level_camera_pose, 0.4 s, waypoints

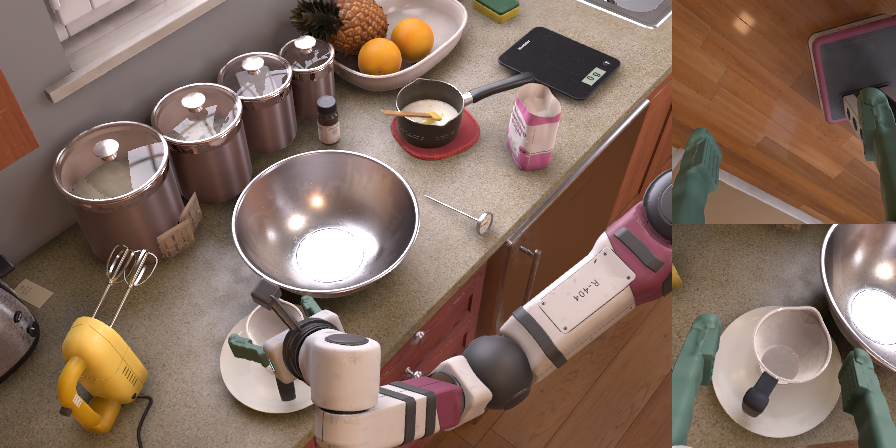R -121 781 492, -44 63 64, 84 4 54, 88. L 276 779 26, 0 100 0, -18 0 98, 100. Camera 923, -4 76 64, 100 6 0
R470695373456563564584504554088 L569695257500600500482500598100

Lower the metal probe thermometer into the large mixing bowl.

R456689400451584521569524568055
